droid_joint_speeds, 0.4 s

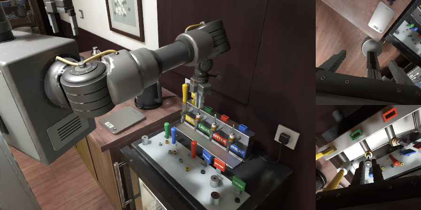R joints 97 27 -120 69 -67 15 -9, 626 -316 210, 0 0 -100, -61 -79 -1, 18. L joints 170 15 -144 121 -32 54 -173, 384 187 560, 0 0 -100, 0 -100 0, 110. Torso joints 939. Base. Camera -229 -616 766, 72 45 -53, 50 -86 -4

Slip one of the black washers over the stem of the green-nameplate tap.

[-0.04, -0.01, 0.00, -0.02, 0.03, -0.02, 0.00, 0.87, 0.00, 0.00, 0.00, 0.00, 0.00, 0.00, 0.00, 0.00, 0.000, 0.000, 0.000, 0.000]
